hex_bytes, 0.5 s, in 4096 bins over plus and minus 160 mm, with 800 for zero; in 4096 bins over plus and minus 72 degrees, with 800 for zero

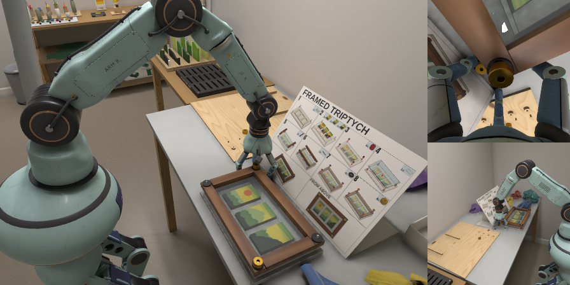R 134 663 752, 0 100 0, -82 0 58, 84, tips 0 -50 146, 43 25 147, -43 25 146. Base. Camera 1478, 0 59 81, 100 1 0

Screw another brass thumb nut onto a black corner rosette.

7DC82A7FD800800800B9C8008B18037627AA80288C7A8802800800800
